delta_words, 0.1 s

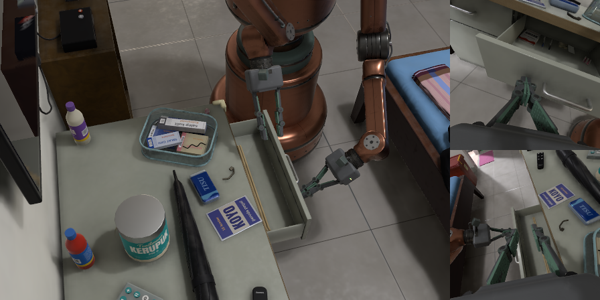R 138 1056 866, 17 73 -66, -97 0 -25, 35. L 249 1275 787, -77 57 -30, -37 -1 93, 0. Camera 1700, 0 80 60, 100 0 0

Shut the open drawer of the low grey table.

R left 11 up 12 near 3 L left 78 near 21 tipnear 1 cw 3 tipleft 1
